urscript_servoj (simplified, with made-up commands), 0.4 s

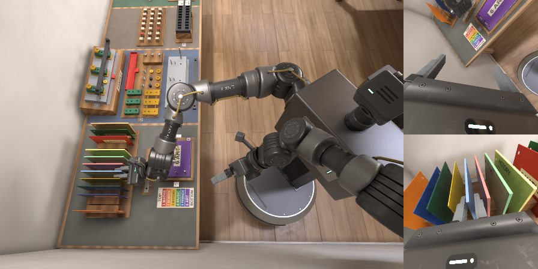R joints 92 27 -119 74 -47 -60 -17, 780 -379 93, 79 -51 -34, -54 -84 0, 17. L joints 147 -12 -106 117 -55 2 128, 432 -96 285, 59 -19 -78, -80 1 -61, 110. Torso joints 675. Base. Camera 575 22 1063, -18 -34 -92, -85 53 -3
right: servoj([1.6070, 0.4686, -2.0768, 1.2931, -0.8279, -1.0407, -0.2958])
right: rq_move(215)
left: servoj([2.5681, -0.2084, -1.8455, 2.0376, -0.9611, 0.0334, 2.2376])
left: rq_move(0)
set_torso([0.675])
set_base([0.000, 0.000, 0.0000])

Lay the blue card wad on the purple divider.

right: servoj([1.5896, 0.4614, -2.0906, 1.2788, -0.8015, -1.0417, -0.3013])
right: rq_move(255)
set_base([0.000, 0.000, -0.0004])
